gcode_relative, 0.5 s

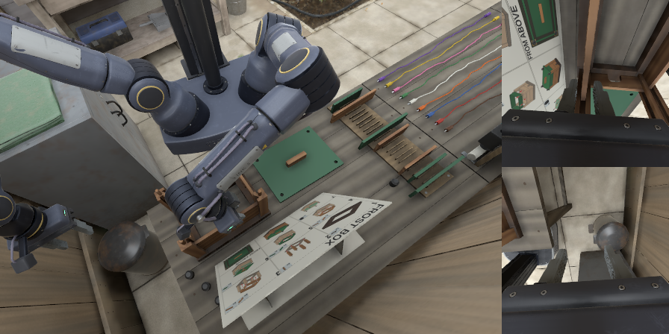R 340 -500 200, 0 0 -100, 17 -99 0, 56. L 432 -102 148, -5 33 -94, -99 -17 0, 23. Base. Camera 646 -93 777, -46 11 -88, 39 92 -9

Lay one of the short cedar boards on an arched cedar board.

T2 G91 G1 X-13.4 Y61.7 Z77.8 A-2.3 B-0.5 C-0.1 S23.5
